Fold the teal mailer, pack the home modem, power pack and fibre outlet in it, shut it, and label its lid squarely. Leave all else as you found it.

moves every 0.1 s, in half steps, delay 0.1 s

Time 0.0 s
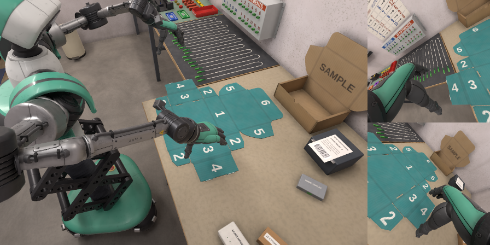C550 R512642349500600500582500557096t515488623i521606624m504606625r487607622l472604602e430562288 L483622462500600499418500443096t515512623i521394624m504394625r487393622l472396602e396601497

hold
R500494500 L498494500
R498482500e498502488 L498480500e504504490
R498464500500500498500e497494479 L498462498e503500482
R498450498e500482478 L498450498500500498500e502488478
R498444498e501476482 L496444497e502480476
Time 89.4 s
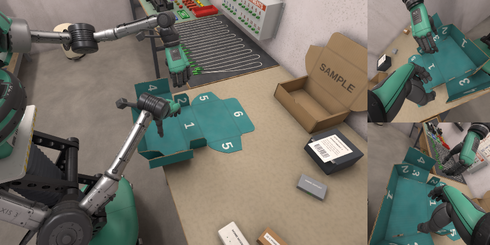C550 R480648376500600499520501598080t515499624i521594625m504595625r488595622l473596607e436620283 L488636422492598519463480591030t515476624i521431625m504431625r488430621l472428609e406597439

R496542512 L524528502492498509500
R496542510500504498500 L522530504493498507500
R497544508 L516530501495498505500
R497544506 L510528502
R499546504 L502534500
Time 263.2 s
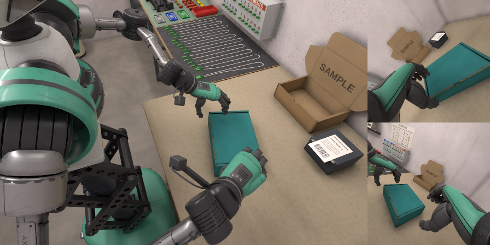C550 R531621319511589545573462557063t515508624i521585626m504586625r488587621l473589609e437615250 L522638388516599501401516494068t515495624i521411625m504412625r487411622l473409609e448593460

L496490548
L498496524
hold
hold
hold
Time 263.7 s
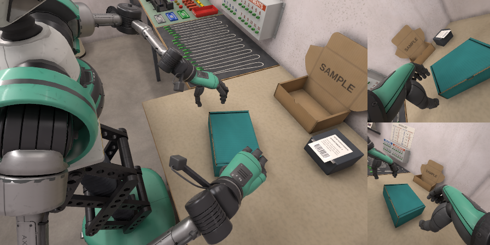C550 R531621319511589545573462557063t515508624i521585626m504586625r488587621l473589609e437615250 L521637393516599501401516494068t515495624i521411625m504412625r487411622l473409609e444592464

R513502508499508492500t500505500i500498499m500497500r500497500l500499500 L507500505501512504500t500498500i500503500m500503501r500502500l500503500
R530504517499518484500t500510500i500493499m500492500r500491500l500493500 L515500508505526507500t500492500i500509500m500508501r500508500l500509500e496478512
R556508527499530469500t500513500i500488500m500488500r500488500l500489500 L524500516507542509500t500488500i500513500m500512500r500511500l500512500e495466515
R577510537500536460500t500501500i500499500m500499500r500494500l500493500 L529502519508554513500t500489500i500512500m500512500r500512500l500512500
R590514543501538458500t501510499i500495500m500499500r500495500l500495500 L535500524510562514500t500490500i500512500m500512500r500512500l500512500
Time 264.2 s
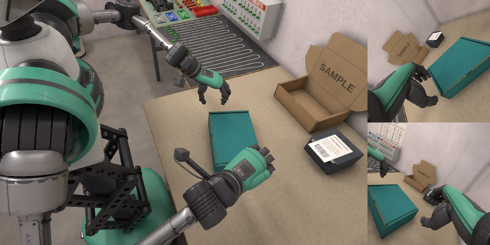C550 R543623324534585541574449544043t515518624i521576625m504577625r488576621l473579610e438620255 L525637395509600502403509521046t515484625i521424625m504424625r487422622l473422609e443586467

R596516546500536460500t500499500i500498500m500498500r500498500l499500500 L535498522510564514500t500490500i500512500m500512500r500513500l500512500
R600518547500532464500t500503500i500495500m500495500r500496500l500497500 L535500522508564513500t500490500i500511500m500511500r500512499l500505500
R601520549501526470500t500501501i500496500m500495500l500497500 L533500520508564513500t500490500i500505500m500506500r500506499l500505500
R604522547500520478500t501510499i500495500m500498500 L533500520510564514500t500496500i500503500m500503500r500504500
R604524545501514484500t502524494i500488498m500495499 L534500518510564514500t500496500l500503500
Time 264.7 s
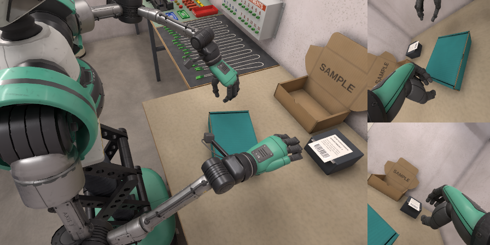C550 R569627335565570528565429526034t515523624i521571625m504573625r488572621l473575610e449637282 L534637401500600508429494570019t515471625i521437625m504437626r487436621l473434609e449581463

R604524543500508490500t500502500i500499500m500499500 L534500518510564514500t500495498i500504499m500502499
R601524541t499491502i500504501 L532500517510562514500t500498500i500501500m500501500
R582520532500502498500 L524500514508552511500
R558514520 L516500511505538507500
R529508511 L509498508504520503500
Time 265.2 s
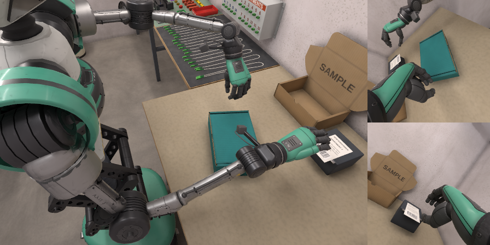C550 R592633344569567526563426523034t515522625i521572626m504572625r488572621l473575610e466635295 L541638405495599516470483594015t515469625i521438625m504439626r487438622l473436609e460581449

R510500504 L501498504502506500500
R500500500
hold
hold
hold
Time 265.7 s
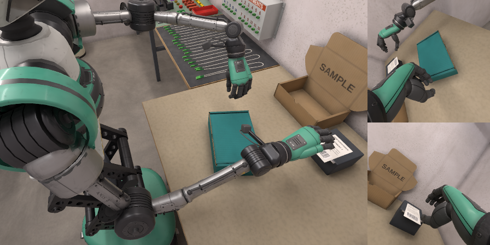C550 R593633344570567526563426523035t515522625i521572626m504572625r488572621l473575610e467635296 L541638406495598517473483595015t515469625i521438625m504439626r487438622l473436609e461581448

hold
R500500498
hold
hold
hold
R500518498
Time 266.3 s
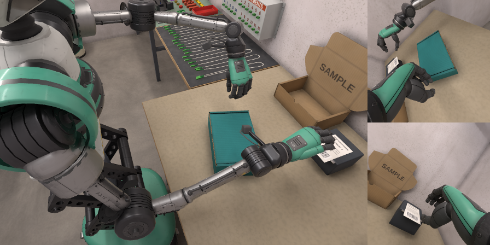C550 R593633344570567526563426523035t515522625i521572626m504572625r488572621l473575610e468635295 L541638406495598517473482595015t515469625i521438625m504439626r487438622l473436609e461581448

R503540496
R507568495
R515580496500502500500
R528572504
R539548512
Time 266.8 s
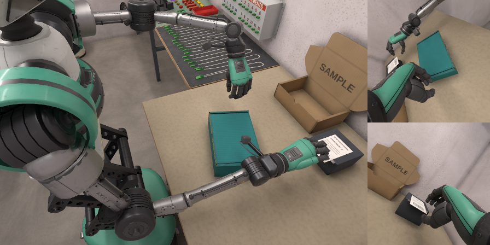C550 R596648343570567525563426523035t515522625i521572626m504572625r488572621l473575610e469634296 L541638406495598517473482595015t515469625i521438625m504439626r487438622l473436609e461581448

R544526517
R544512517
R540502515
R533500511
R519500505
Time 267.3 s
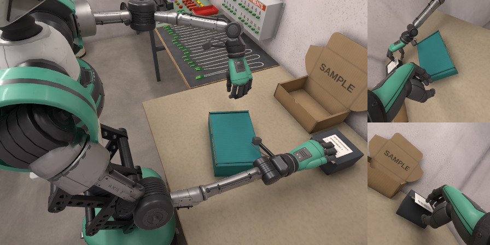C550 R607652347570567525563426523035t515522625i521572626m504572625r488572621l473575610e480629300 L541638406495598517473482595015t515469625i521438625m504439626r487438622l473436609e461581448

hold
hold
R498498502t500504500i500496500m500498500r500498500l500499500
Rt500506500i500494500m500495500r500495500l500496500
Rt500506500i500494500
Rt500506500i500494500m500495500r500495500l500496500
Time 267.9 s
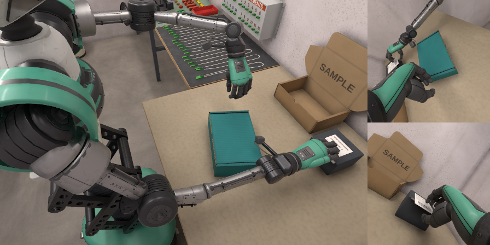C550 R608652348570567525563426523027t515526625i521567626m504569625r488569621l472572610e481628301 L541638406495598517473482595015t515469625i521438625m504439626r487438622l473436609e461581448

Rt500505500i500494500m500495500r500495500l500495500
Rt500505500i500493500m500495500r500495500l500495500
Rt500505500i500493500m500495500r500495500l500494500
Rt500505500i500493500m500495500r500495500l500494500
Rt500505499i500493499m500495500r500495500l500494500
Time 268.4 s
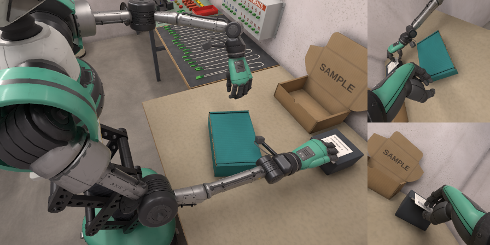C550 R608652348570567525563426523010t515534625i521558626m504561625r488561621l472564610e481628301 L541638406495598517473482595015t515469625i521438625m504439626r487438622l473436609e461581448

Rt500505499m500495500r500495500l500494500
Rt500500499i500498499m500495500r500495500l500494499
Rm500495500r500495500l500494499
Rt500503499i500496499m500500499r500494500l500494500
Rt501509498i500494498m500499498r500495500
